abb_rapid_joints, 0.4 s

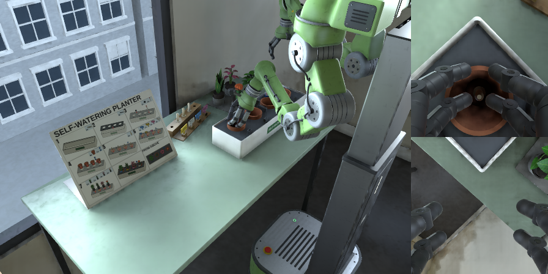R joints 20 -10 87 38 112 156 48, 489 -348 1035, 0 -1 -100, 71 71 -1, 77, tips 18 -46 147, 18 47 147, -18 47 147, -18 -47 147. L joints -32 -46 73 77 113 120 -59, 408 124 915, 31 32 -90, 71 -71 -1, 17, tips 18 16 146, 18 -17 147, -18 -15 146, -18 15 146. Torso joints 765. Base. Camera -309 1069 1744, 54 -58 -61, -73 -68 0
T_ROB_R: MoveAbsJ [20.0,-9.6,87.5,38.1,112.2,156.4,47.5], vmax, fine, tool0;
T_ROB_R: g_MoveTo 77.5;
T_ROB_R: Set_thumb [18.2,-46.4,146.6];
T_ROB_R: Set_index [18.4,47.1,147.1];
T_ROB_R: Set_middle [-18.4,46.7,146.6];
T_ROB_R: Set_ring [-18.4,-46.6,146.5];
T_ROB_L: MoveAbsJ [-31.5,-45.9,73.1,76.8,113.3,120.0,-59.4], vmax, fine, tool0;
T_ROB_L: g_MoveTo 16.8;
T_ROB_L: Set_thumb [18.5,16.1,146.3];
T_ROB_L: Set_index [18.4,-16.6,146.5];
T_ROB_L: Set_middle [-18.4,-15.4,146.5];
T_ROB_L: Set_ring [-18.4,15.1,145.8];
Set_torso [765.3];
Set_base [0.0,0.0,0.0];

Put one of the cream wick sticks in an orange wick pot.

T_ROB_R: MoveAbsJ [20.0,-9.7,87.6,38.1,112.2,156.5,47.5], vmax, fine, tool0;
T_ROB_R: g_MoveTo 77.0;
T_ROB_R: Set_thumb [18.0,-46.6,146.6];
T_ROB_R: Set_index [18.4,46.7,147.1];
T_ROB_R: Set_middle [-18.4,47.2,146.5];
T_ROB_R: Set_ring [-18.4,-46.3,146.5];
T_ROB_L: MoveAbsJ [-31.6,-46.8,75.3,77.1,111.9,122.2,-61.3], vmax, fine, tool0;
T_ROB_L: g_MoveTo 17.2;
T_ROB_L: Set_thumb [18.5,16.9,146.4];
T_ROB_L: Set_index [18.4,-17.0,146.3];
T_ROB_L: Set_middle [-18.4,-18.3,146.3];
T_ROB_L: Set_ring [-18.4,20.3,148.0];
Set_base [0.1,0.0,0.0];
